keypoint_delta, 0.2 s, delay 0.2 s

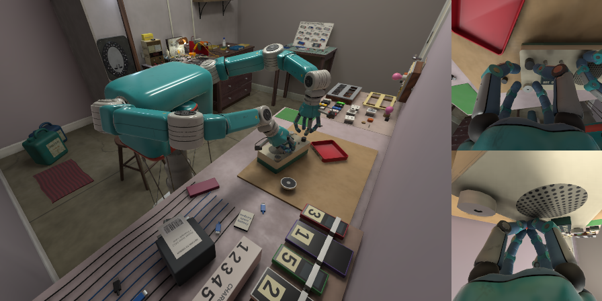R 248 514 684, 65 75 11, 41 -47 79, 4, tips 0 -8 123, 9 0 123, 0 9 123, -9 0 123. L 327 479 766, 0 100 0, -11 0 -99, 32, tips 0 23 123, 23 0 123, 0 -23 123, -23 0 123. Base. Camera 598, -1 60 80, 100 2 0

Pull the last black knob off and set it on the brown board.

R500502501498503496501499503t500496502i499500500m500500499r500500500 L500500490501499496502499505t500500500i500500500m500500500r499500500
